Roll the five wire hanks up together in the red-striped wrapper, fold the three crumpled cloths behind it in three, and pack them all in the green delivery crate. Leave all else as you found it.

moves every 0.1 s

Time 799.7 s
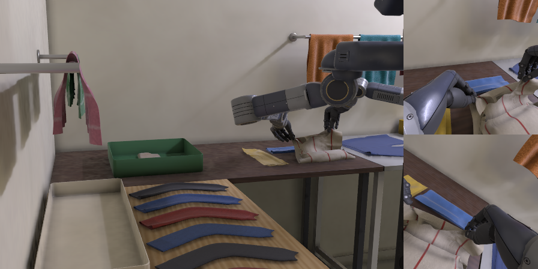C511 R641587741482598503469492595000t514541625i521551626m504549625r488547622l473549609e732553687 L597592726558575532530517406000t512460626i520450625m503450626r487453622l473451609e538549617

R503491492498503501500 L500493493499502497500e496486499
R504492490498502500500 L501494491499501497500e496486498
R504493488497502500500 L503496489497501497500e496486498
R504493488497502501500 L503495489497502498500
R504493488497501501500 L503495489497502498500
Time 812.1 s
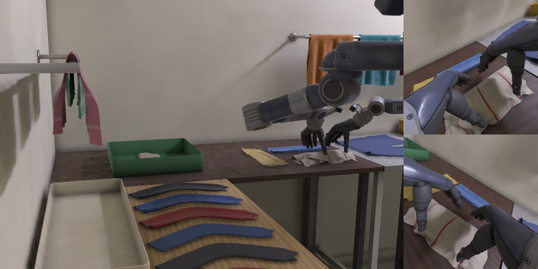C511 R644602719469594488445492583096t515491624i521603625m504603625r487604621l472602603e749553678 L624602711530595512517507402096t515510624i521397625m504397626r487396622l472398603e548557633

hold
hold
R500503499 L500503499
R500508499 L500508499
R500510499 L500510499
R500510498 L501510499e501503500
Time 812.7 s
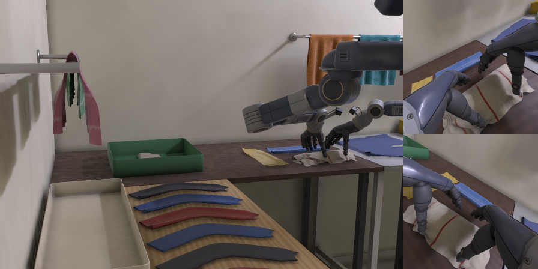C511 R644606719469594488445492583096t515491624i521603625m504604625r487604621l472602603e749555677 L624606711530595512517507402096t515510624i521397625m504397626r487396622l472398603e549558632

R501510498 L501510499
R501509499 L500509499
R500509499 L500509499
R500509499 L500509499
R500505499
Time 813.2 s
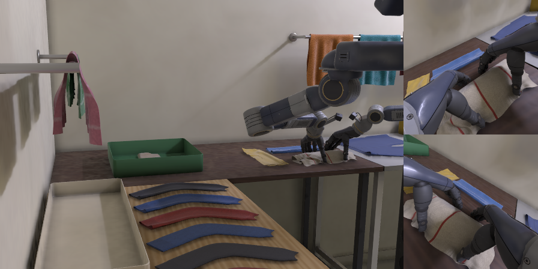C511 R644611719469594488445492583096t515491624i521603625m504604625r487604621l472602603e748558676 L624611711530595512517507402096t515510624i521397625m504397626r487396622l472398603e549561631

L500501499
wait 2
Rt500509500i500490500m500492500r500491500l500493503 Lt500490501i500510501m500508500r500508500l500504502
Rt500513500i500487500m500488500r500488500l500490505 Lt500487501i500513501m500511500r500512500l500506503
Rt500509500i500492500m500494500r500494500l500496502 Li500507500m500511500r500511500l500506503
Rt500506501m500498500r500494500l500497501 Lt500498500i500503500m500504500r500505500l500506503
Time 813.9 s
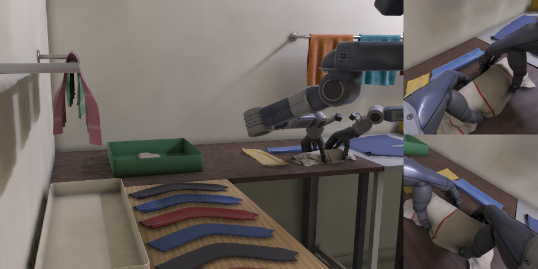C511 R644611719469594488445492583078t515500624i521592625m504594625r487594621l472593608e748559676 L624611711530595512517507402079t515500625i521407626m504406626r488406622l472402606e550561631

Rt500512501i500493501m500496500r500493500l500495502 Li499500500m500500499r500505500l500507503
Rt500515500i499491501m500494500r500493500 Lt500494500i500504500m500501499r500504500
R500500499 Lt500489501i500506501m500503500
Rt500512500 Lt500487500i500507500
Rt500509500i500493500m500497500r500496500l500498500 L500500499t500489500i500507500m500504500r500502500l500502500
